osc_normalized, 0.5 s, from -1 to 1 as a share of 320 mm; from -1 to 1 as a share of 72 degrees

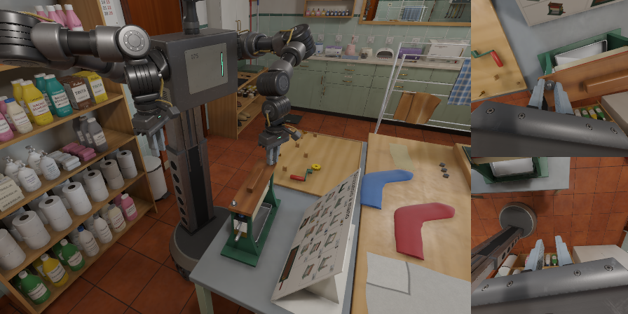R 349 -391 1230, 0 0 -100, 48 -88 0, 24. L 504 -31 1082, -1 0 -100, -16 -99 0, 21. Base. Camera 958 -676 1614, -59 59 -55, 72 70 -3

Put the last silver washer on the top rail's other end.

[0.000, 0.000, 0.000, 0.000, 0.000, 0.000, 0.57, 0.001, -0.001, -0.031, 0.000, 0.000, 0.000, 0.80, 0.000, 0.000, 0.000]
